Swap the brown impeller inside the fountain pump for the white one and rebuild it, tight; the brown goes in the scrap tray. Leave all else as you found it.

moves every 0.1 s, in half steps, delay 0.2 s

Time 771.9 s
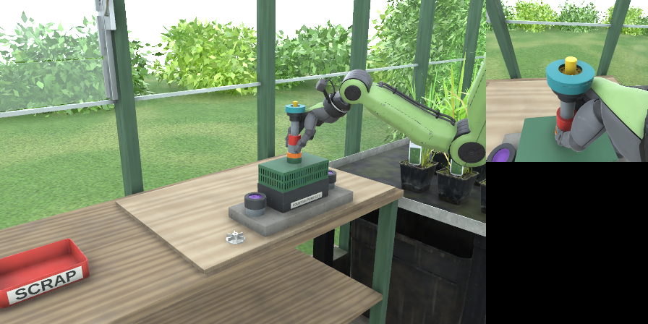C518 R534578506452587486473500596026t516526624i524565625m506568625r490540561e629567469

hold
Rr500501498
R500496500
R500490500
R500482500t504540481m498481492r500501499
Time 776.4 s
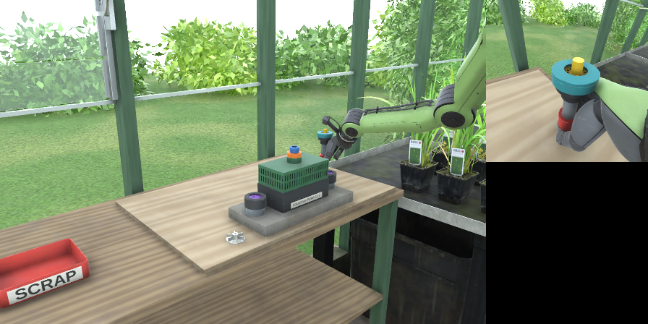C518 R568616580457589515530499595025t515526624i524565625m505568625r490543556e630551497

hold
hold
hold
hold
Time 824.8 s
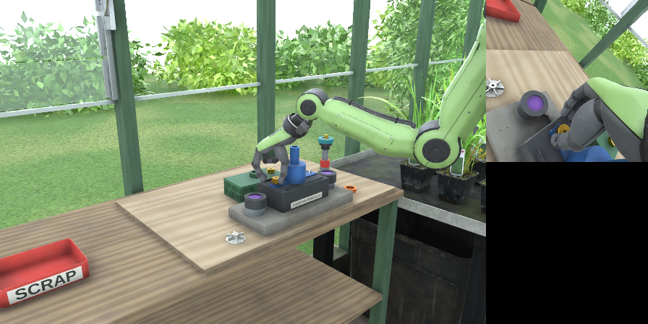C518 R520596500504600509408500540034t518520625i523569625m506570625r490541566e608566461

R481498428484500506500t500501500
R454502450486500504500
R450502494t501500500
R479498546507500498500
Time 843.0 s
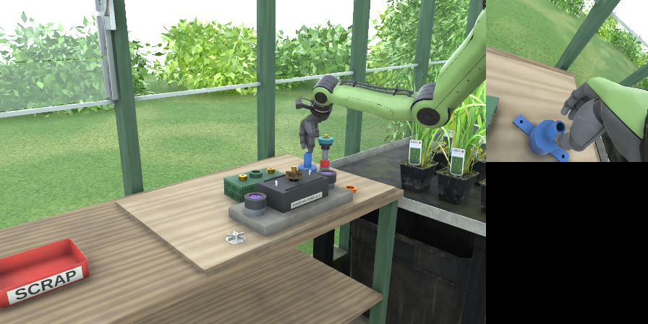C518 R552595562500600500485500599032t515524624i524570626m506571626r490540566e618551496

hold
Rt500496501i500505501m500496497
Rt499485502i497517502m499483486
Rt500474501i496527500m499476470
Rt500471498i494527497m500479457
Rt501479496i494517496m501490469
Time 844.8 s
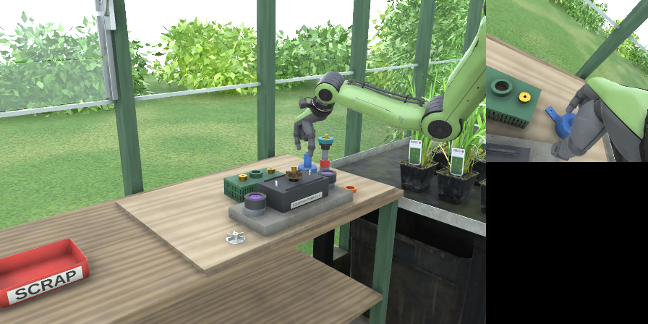C518 R544589536500600500458499591033t515512625i515577626m506544575r490540566e621559485

R466482399500462500500t500509500i500495500
R468482400500462500500t500500499i500498500
R472484413498466499500t501509498i501489497m500500498r500500499
R476488429498474499500t500504500i500499500m500500499r500500501
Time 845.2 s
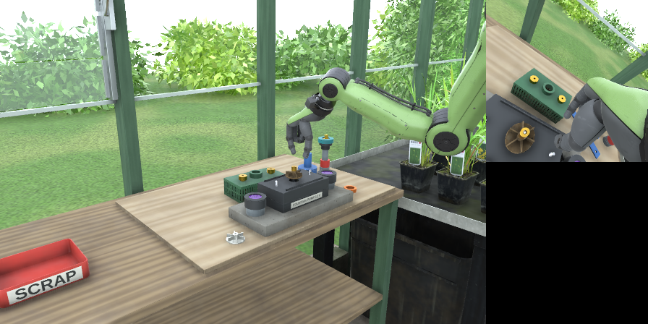C518 R537585515500600501434499575018t515522624i516568626m506544575r490540566e619564474

R485494456498484499500m500500501r500500501
Ri499501500m500500501
Rt500511497i501488496m500500498r500500498
Rt499501500i499501500m500499500r500499500
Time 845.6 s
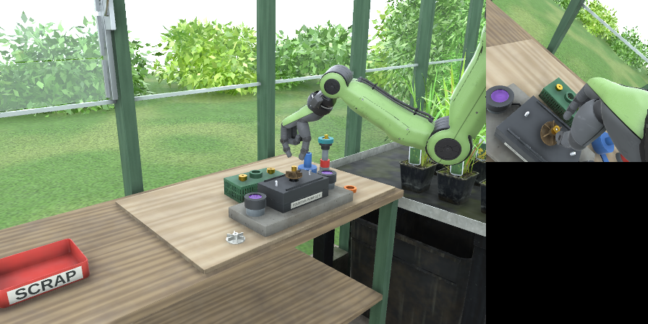C518 R534584506500600500425500566013t515526624i516565625m506544574r490540566e616566468

Rm500500501r500499500
R498514499r500500501
R500530500500498500500
R500540500
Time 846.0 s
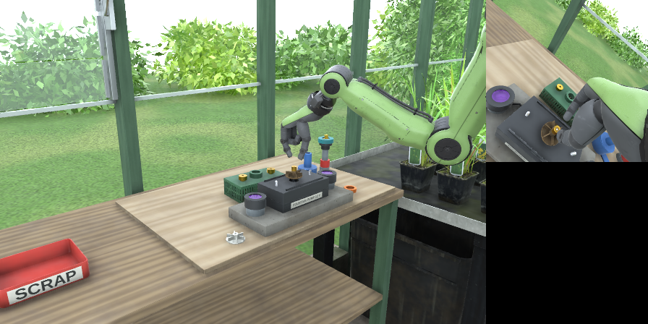C518 R534584506500600500425500566011t515528624i515565625m506544575r490540566e616566468

R499536502
R499524502t501500500
hold
hold
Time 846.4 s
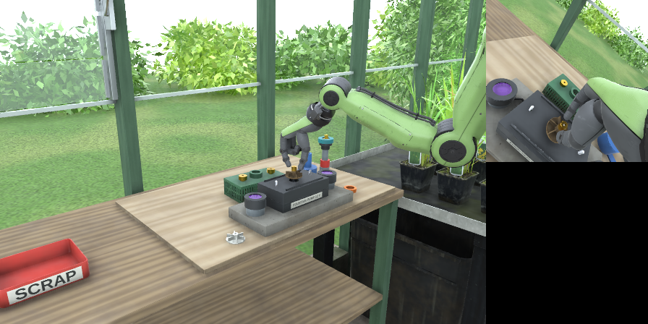C518 R534592506500600500425501566012t515527624i515565625m506544575r490540566e618567466

Rt500504500i500498500
Rt500505500i501496500
Rt500505500
R500502500t500504500i500496500
Rt500504500i500496500
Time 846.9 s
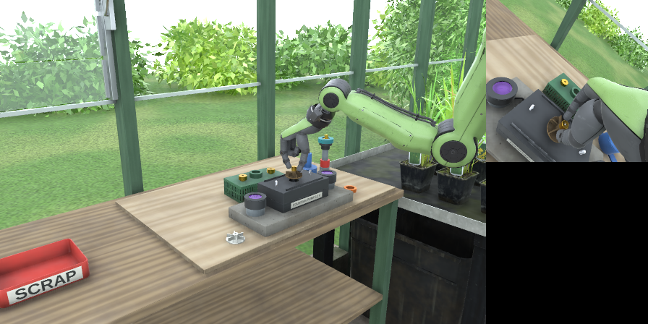C518 R534592506500600500425500566007t515531624i516563625m506544575r490540566e618567466

Rt500504500i500496500
Rt500501499i500499499
Rt500508497i501493497m500500498r500500498
Rt501514495i502487495m500500497r500500497
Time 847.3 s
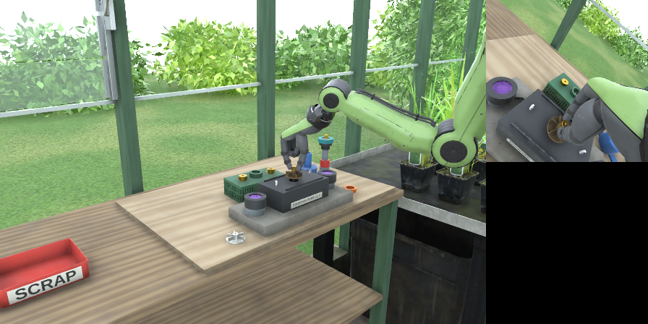C518 R534592506500600500425500566003t515534625i516560626m506544575r490540566e618567466

Rt502516494i503484494m500500497r500500497
Rm500500497r500500497
Rm500500497r500500497
Ri502485495m500500497r500500497
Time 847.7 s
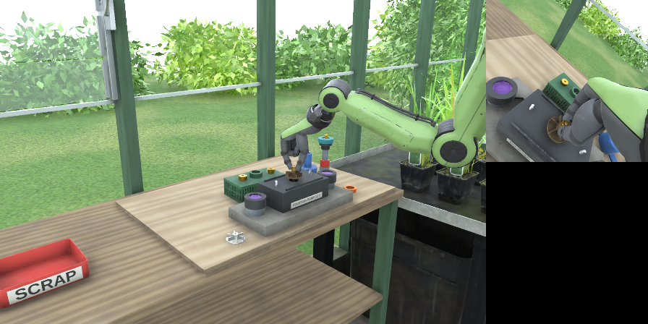C518 R534592506500600500425500566001t515536624i516559625m506544572r490540563e618567466

Rm500500497r500500497
hold
Rt501514495m500500497r500501497
hold
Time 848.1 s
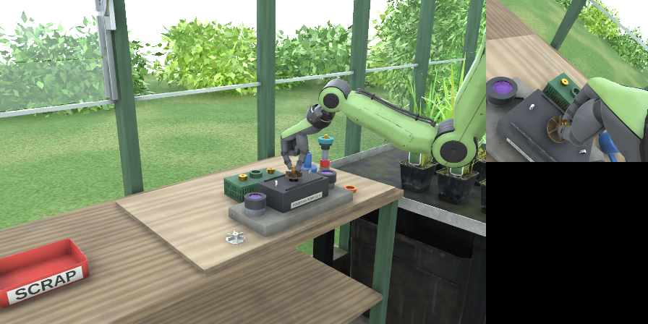C518 R534592506500600500425500566001t516536623i516559625m506544568r490540559e618567466

Rm500500497
Rm500500497r500501499
hold
hold
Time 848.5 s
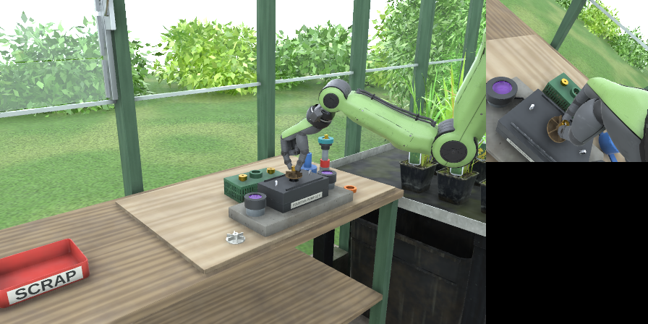C518 R534592506500600500425500566001t515536623i516559625m506544565r490541557e618567466

R501482498i503484494m500501499r500501499
R504468501500502500500
R517474513500510500500
R534496526500516500500
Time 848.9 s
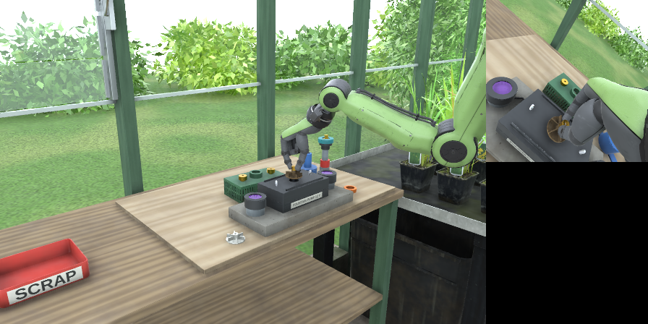C518 R534590506500600500425500566001t515536623i516559625m506545563r490543556e618566467

R542528535500518500500
R540552534500516500500
R526554520
R510540507500500500500
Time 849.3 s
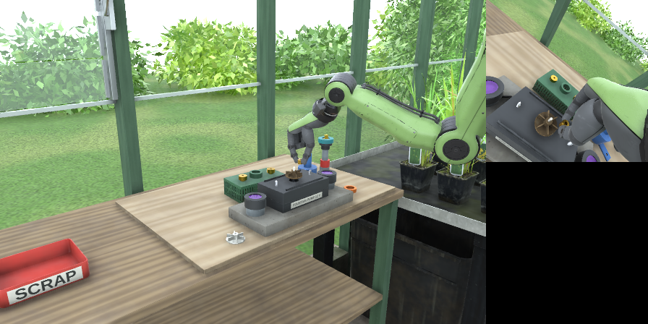C518 R541591511500600500432500574001t515536623i517559625m506545562r490543555e625566471

R500522500
hold
Rt503514496
hold
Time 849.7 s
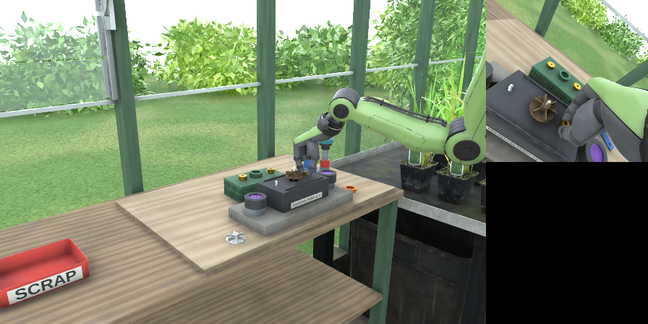C518 R543599513500600500433500575001t515536623i517559625m506545562r490543555e627567470

Rt502511497i501488496
Rt500504499i500496499
Rt499500499i500501500
Rt499498499i500502500
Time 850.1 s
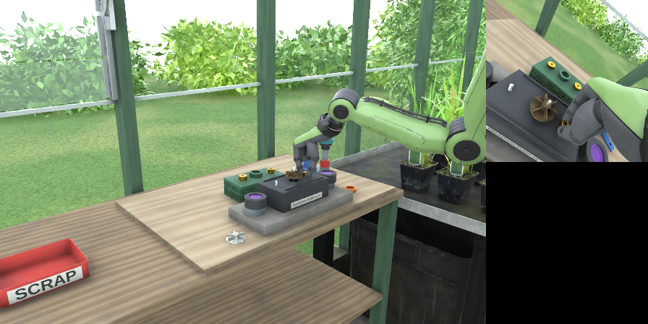C518 R543599513500600500433500575002t516535624i516559625m506545562r490543555e627567470

Rt499497500i500503500
Rt500496500i500504500
Rt500493500i500507500m500499505r500498505
Rt500493500i499506500m500499504r500499505
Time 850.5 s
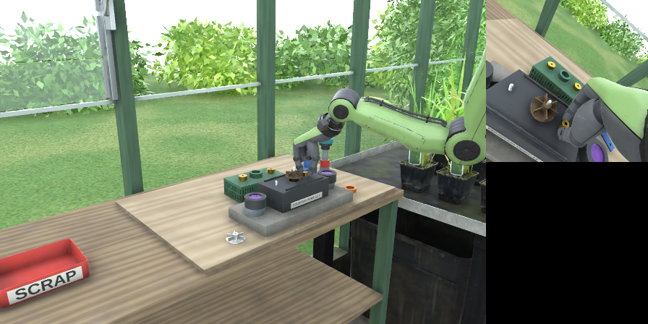C518 R543599513500600500433500575006t515532624i516562625m506545562r490543555e627567470

Rm500498507r500499505
Rm500499507r500499506
Rt500499501i500501500
Rm500500502r500499504
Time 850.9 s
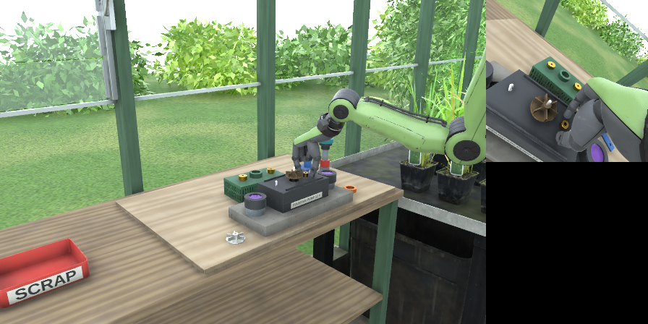C518 R543599513500600500433500575015t515525624i515569625m507543569r490541561e627567470

Rm500501502
hold
hold
R500478500500502500500
R499456498499504502500t500496500i500503500
